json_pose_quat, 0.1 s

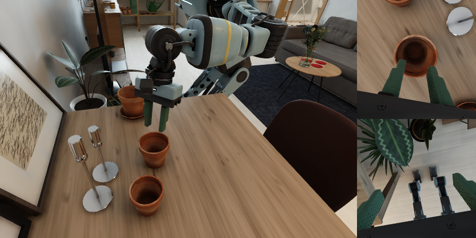R 432 16 321, 0 0 -100, 0 -100 0, 110. L 462 658 143, 14 15 -98, 72 -70 0, 35. Camera 532 1062 480, -25 -75 -61, -96 29 4
{"right": {"position": [0.432, 0.016, 0.321], "rotation": [0.000, -1.000, 0.000, 0.000], "gripper": 0.110}, "left": {"position": [0.462, 0.658, 0.143], "rotation": [0.039, -0.916, -0.387, -0.095], "gripper": 0.035}}

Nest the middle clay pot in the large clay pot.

{"left": {"position": [0.464, 0.659, 0.134]}}
